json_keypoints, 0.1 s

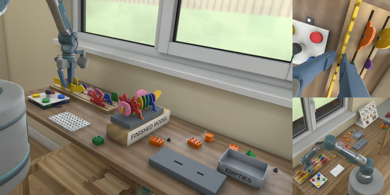R 528 335 60, 0 0 -100, 99 13 0, 17. Base. Camera -80 -763 481, 70 62 -35, 69 -72 10
{"arm": {"points": [527.7, 335.0, 180.4, 510.0, 332.5, 60.4, 546.2, 337.0, 60.5]}, "base": [0.0, 0.0, 0.000]}

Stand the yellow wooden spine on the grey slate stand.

{"arm": {"points": [527.5, 335.0, 180.1, 510.0, 332.6, 60.0, 546.2, 337.1, 60.1]}, "base": [0.2, 0.0, 0.000]}
